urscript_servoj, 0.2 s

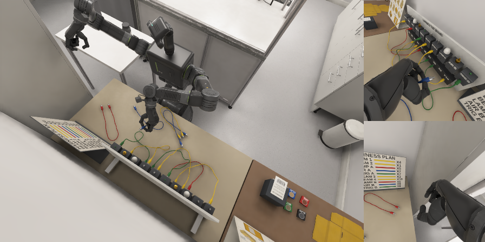R joints 154 60 -86 97 -88 111 -107, 425 -335 402, 16 23 -96, 82 -57 0, 13, tips 17 27 106, 17 66 108, 6 44 74, -10 40 66, -21 39 59. L joints 135 34 -104 111 -105 94 -18, 558 145 207, 55 -31 -77, -28 -94 18, 2, tips 17 -35 106, 19 -57 108, 7 -45 62, -10 -42 56, -22 -42 51. Torso joints 173. Base. Camera 819 459 1105, -42 -15 -89, -51 86 9
servoj([2.6961, 1.0466, -1.5095, 1.6942, -1.5348, 1.9416, -1.8668]) # right
rq_move(221) # right
set_thumb([0.017, 0.027, 0.106]) # right
set_index([0.017, 0.066, 0.108]) # right
set_middle([0.006, 0.044, 0.074]) # right
set_ring([-0.010, 0.040, 0.066]) # right
set_little([-0.021, 0.039, 0.059]) # right
servoj([2.3499, 0.5962, -1.8197, 1.9296, -1.8256, 1.6366, -0.3187]) # left
rq_move(251) # left
set_thumb([0.017, -0.035, 0.106]) # left
set_index([0.019, -0.057, 0.108]) # left
set_middle([0.007, -0.045, 0.062]) # left
set_ring([-0.010, -0.042, 0.056]) # left
set_little([-0.022, -0.042, 0.051]) # left
set_torso([0.173])
set_base([0.000, 0.000, 0.0000])

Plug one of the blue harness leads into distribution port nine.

rq_move(222) # right
servoj([2.2773, 0.5777, -1.8918, 1.9059, -1.8176, 1.6710, -0.1834]) # left
rq_move(255) # left
set_thumb([0.020, -0.054, 0.095]) # left
set_index([0.022, -0.038, 0.096]) # left
set_middle([0.007, -0.045, 0.063]) # left
set_ring([-0.010, -0.043, 0.056]) # left
set_little([-0.021, -0.042, 0.051]) # left
set_base([0.000, 0.000, -0.0001])
